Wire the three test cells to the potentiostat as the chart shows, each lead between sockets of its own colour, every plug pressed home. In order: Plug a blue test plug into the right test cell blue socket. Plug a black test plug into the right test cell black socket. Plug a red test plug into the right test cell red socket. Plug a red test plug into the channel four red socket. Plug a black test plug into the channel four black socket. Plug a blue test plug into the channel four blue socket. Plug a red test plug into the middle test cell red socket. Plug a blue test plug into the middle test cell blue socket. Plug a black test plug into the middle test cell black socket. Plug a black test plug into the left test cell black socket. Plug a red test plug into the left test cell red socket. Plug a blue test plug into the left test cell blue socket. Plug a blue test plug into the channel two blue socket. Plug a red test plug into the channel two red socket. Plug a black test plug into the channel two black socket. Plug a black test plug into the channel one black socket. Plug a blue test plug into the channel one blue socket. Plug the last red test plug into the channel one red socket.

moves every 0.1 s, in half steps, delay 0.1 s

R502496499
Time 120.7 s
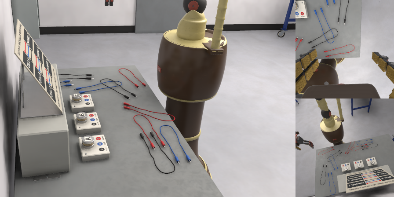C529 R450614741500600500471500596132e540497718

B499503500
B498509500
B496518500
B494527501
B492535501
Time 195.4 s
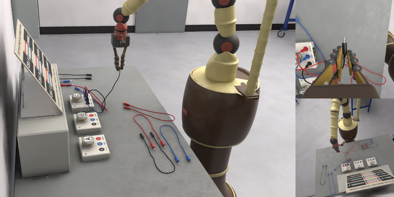C529 R475681670500600502594499533011e552542656

R424476475499432504500
R424476475499432504500
R421478476499432504500
R421482476499432504500
R421490476500432506500
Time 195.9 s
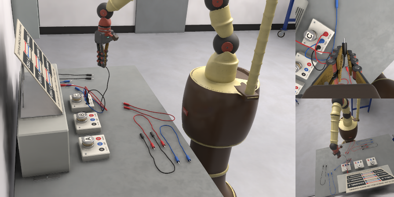C529 R453676664497600501556501583011e542547654

R421500476500432506500
R423512477500434506500
R429532479500438506500
R439548481502444507500
R443554482502454507500
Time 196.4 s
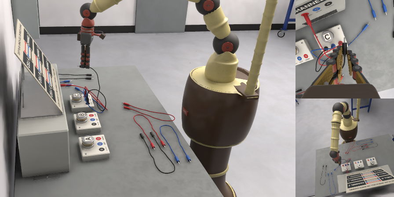C529 R431678658494600498497502600011e528559653

R445552483503464505500
R448540484501478502500
R451526482
R461510485499498504500
R474504489
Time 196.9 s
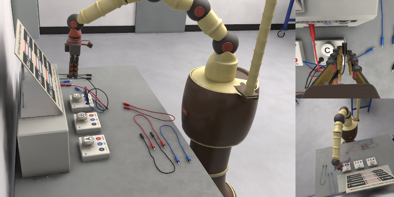C529 R415691654493600497469500595011e515575651

R487498494
hold
hold
R504496499
R502496499
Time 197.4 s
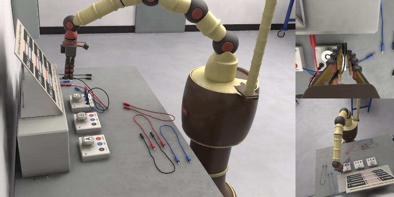C529 R411692653491600497469500595011e513579650

R499496498501500496500
R495496495502500494500
R493498494
R493496496
R493494496
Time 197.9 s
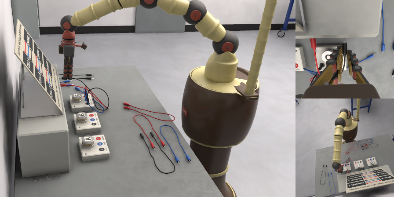C529 R410692652494600498469501595011e511582650

R495496496
R495496496
R493494496
R491492495
R489490495
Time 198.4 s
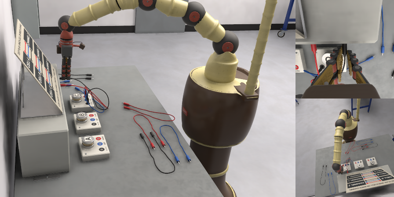C529 R407692652495600498468501595011e510584649

R487490494
R487490494
R485490494
R481490493
R479490492
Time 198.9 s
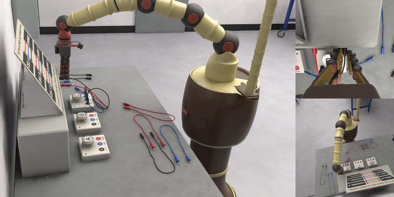C529 R406692651496600498468501595011e508588649

R479490492
R479490492500500506500
R502496499499500502500
R504496499499500502500
hold
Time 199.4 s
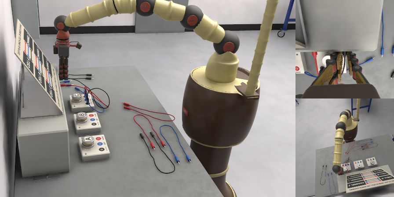C529 R405692651497600498468501595012e507590649

hold
hold
hold
R504496499
R506496500
hold
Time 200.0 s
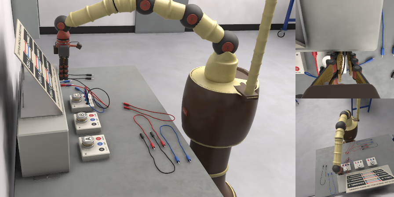C529 R405692651497600498468501595011e507589649

hold
hold
R506496500500500500511
hold
hold
hold
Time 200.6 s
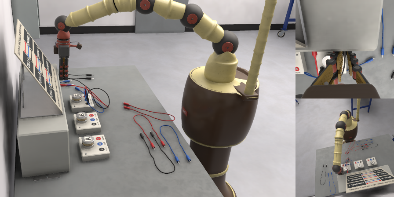C529 R405692651496600498468501595012e508588649

hold
hold
hold
hold
hold
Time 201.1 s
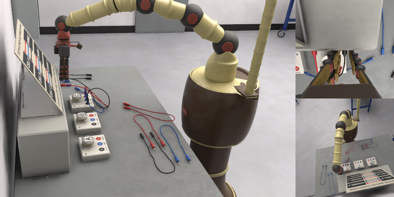C529 R405692651497600498468501595023e508588649

hold
hold
R504494499
R506494500
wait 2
R502496499
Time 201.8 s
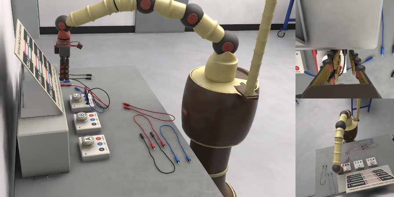C529 R405692651497600498468501595023e508588649

hold
R506482500500500500507
R514458502
R523436515500510500500
R532426534502528501500
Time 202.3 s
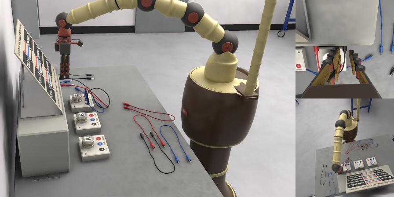C529 R407687652497600498469501595024e509585649

R537450562502546501500
R536498587502562501500
R530548593502572501500
R523578581501574502500
R520596564503572505500
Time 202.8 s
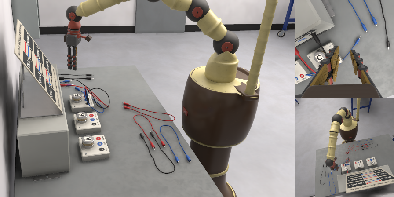C529 R415686671495600501521500598030e515575657

R520604549503566505500
R515600535503556505500
R510590524503544505500
R507574512501530504500
R505554504
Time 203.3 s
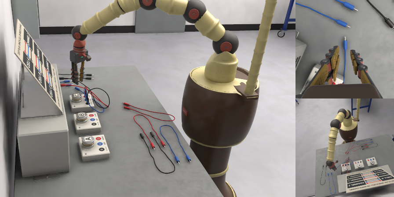C529 R419713683494600506568500574030e511586663

R502530499
R503510497
hold
hold
hold
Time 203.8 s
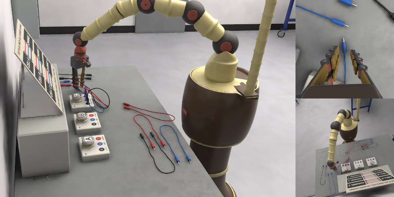C529 R419719683494600506570500572030e510591663

R501498498
R501500496502496501500
R503504497502494499500
R503506497
R502506499
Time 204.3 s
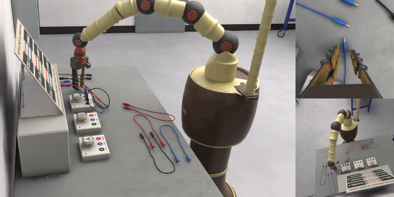C529 R419721682494600507568499574030e509592663

R502506501
R504506501
R504508499
R502508499
R502508499
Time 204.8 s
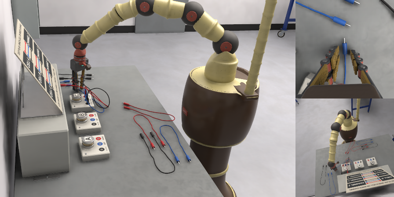C529 R419724682494600507568499574030e509594663

R502496499
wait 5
R502496499500500500471
hold
hold
hold
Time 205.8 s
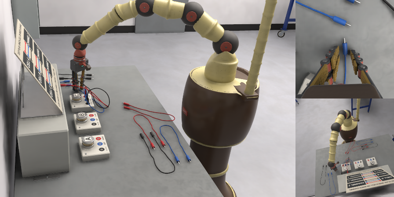C529 R419724682494600506568499574029e508595663

hold
hold
hold
hold
hold
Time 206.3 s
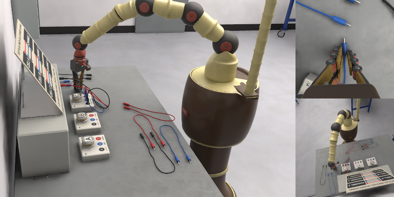C529 R419724682494600506568499574012e508595663

hold
hold
hold
R507472496499492502500
R510446492499482502500
R511418489500476500500
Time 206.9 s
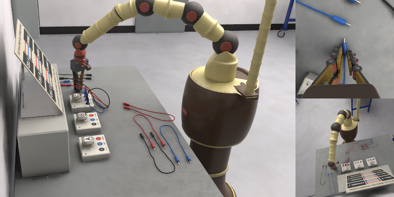C529 R419723682494600506566500575012e509593663

R516408486499470498500
R515396481499466498500
R518390478499464498500
R524388473499464498500
R530392465499462498500
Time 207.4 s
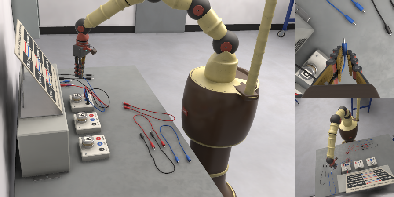C529 R422698678492600504542500591012e518575661

R540402451501460498500
R545420435501458498500
R528464419499454498500
R504508408499452498500
R477550411499456498500
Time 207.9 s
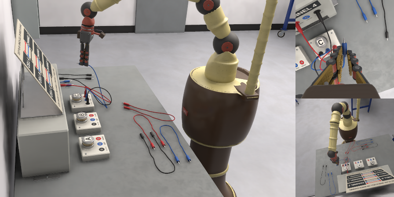C529 R431676664491600500505500600012e529558654

R457564424500460500500
R449558443499468502500
R450538457499476504500
R458516472497486503500
R467504485
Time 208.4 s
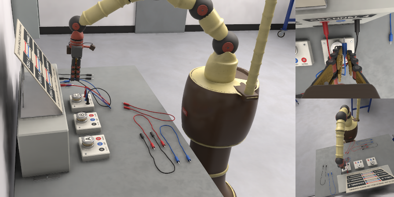C529 R419691645493600498471500596012e518572646

R481500493499498502500
R495498496
R501496498499500502500
hold
hold
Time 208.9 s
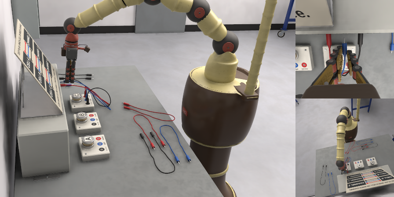C529 R414692643492600497469501595012e515576646

R499498498500502500500
R495498496500504500500
R493496496
R493494496
R493494496
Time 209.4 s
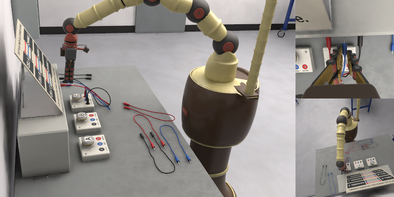C529 R413692643492600497470501596012e514577645

R495496496
R495498496
R493496496
R491494495
R491494495
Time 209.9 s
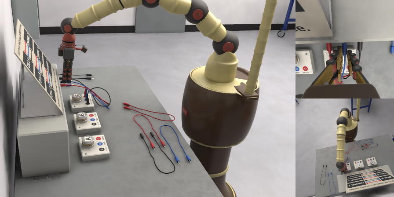C529 R411692642492600497470501595012e513580645

R489492495
R489492495
R487490494
R485490494
R481490493
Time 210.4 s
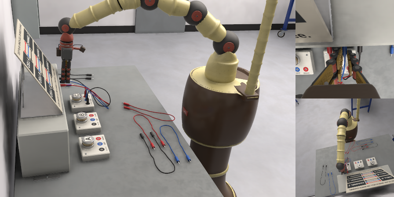C529 R409692642494600497470501595012e511583645

R481490493500500506500
R483490493
R479490492
R502498499500500500500
hold
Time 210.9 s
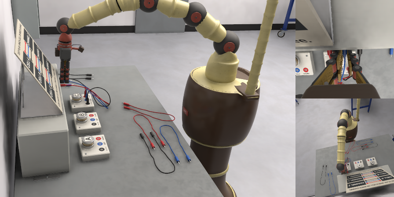C529 R408692641494600498470501595012e509585644

hold
hold
R502496499
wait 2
R504496499
R506496500
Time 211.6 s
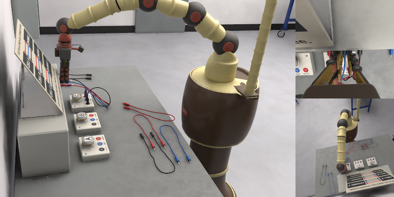C529 R408692641495600498470501595012e510584644

hold
hold
hold
R506496500500500500511
hold
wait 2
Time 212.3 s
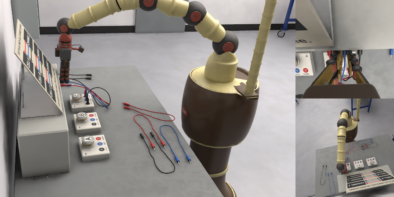C529 R408692641494600497470501595011e511583644

hold
hold
hold
hold
hold
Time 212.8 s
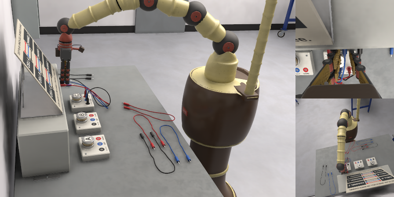C529 R408692641494600497470501595023e511583644

hold
R510472501500500500507
R520448503500502500500
R540428505500506500500
R565430503500512500500
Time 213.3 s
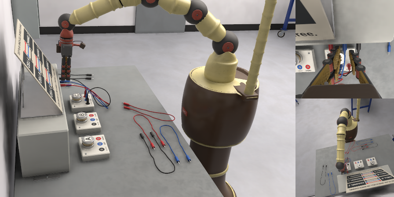C529 R410686642494600497471501596023e513579645

R589448500502516501500
R609472497502520501500
R617494497501522498500
R617504497501522498500
R618510495501524498500
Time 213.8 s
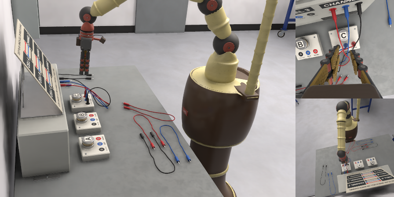C529 R437677642492600499488500599030e531556644

R619510495501524498500
R619510495501522498500
R619512495501522498500
R615522496501522498500
R611534497498522499500
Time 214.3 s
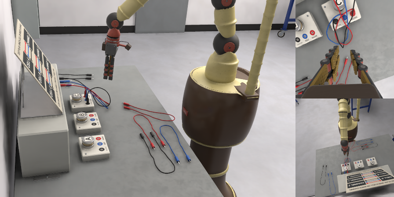C529 R469681640492600502510499600030e551543643

R598556498498522499500
R583574498500524500500
R565592499500522500500
R548598499500520500500
R534594499500516500500
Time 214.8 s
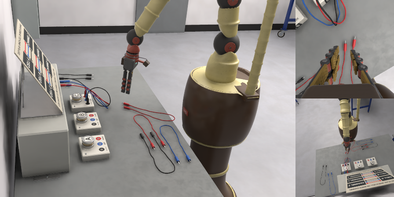C529 R491701639492600503530500595030e556544642

R521580499500512500500
R512560501
R506542502
R501520502499500502500
hold
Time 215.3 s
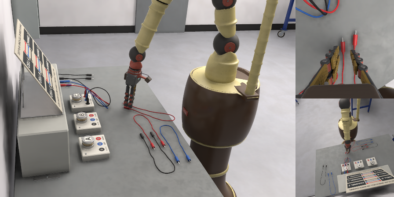C529 R494719639492600504537499593030e545555640

R502496501
hold
hold
hold
R499498502
hold
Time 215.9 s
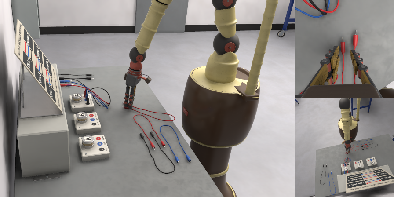C529 R494719639492600504537500593030e544555640

R499498502
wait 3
R502498499
R502500494500502500500
R502504492498504499500
R502506494
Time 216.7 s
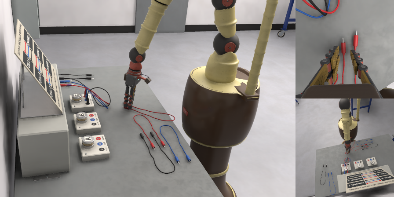C529 R494720639492600504538500592030e544556640

R500506500500500500500
R502506501
R502508501
R502508501
R502508501
